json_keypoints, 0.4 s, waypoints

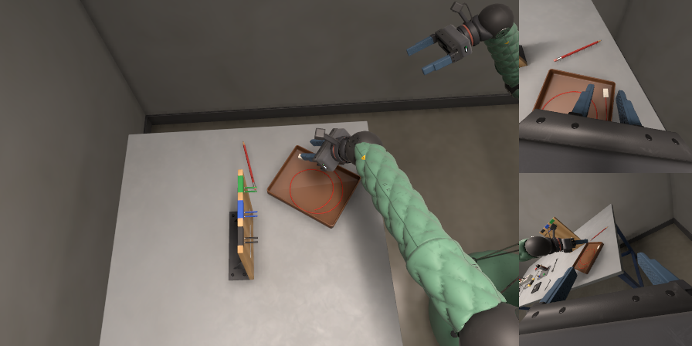R 541 -518 206, 87 34 -36, 19 -90 -40, 110. L 828 -269 110, 61 -36 -71, -47 -88 4, 41. Camera 840 307 1137, 11 -43 -90, -99 -10 -7
{"right": {"points": [436.6, -559.6, 249.8, 528.2, -460.0, 231.9, 552.8, -576.8, 180.5]}, "left": {"points": [755.3, -225.3, 195.5, 813.7, -295.3, 111.7, 842.6, -241.7, 109.2]}}

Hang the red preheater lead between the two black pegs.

{"right": {"points": [437.9, -558.1, 250.5, 529.5, -458.5, 232.5, 554.3, -575.4, 181.4]}, "left": {"points": [771.3, -252.0, 160.1, 828.1, -314.2, 69.3, 855.2, -259.6, 69.4]}}
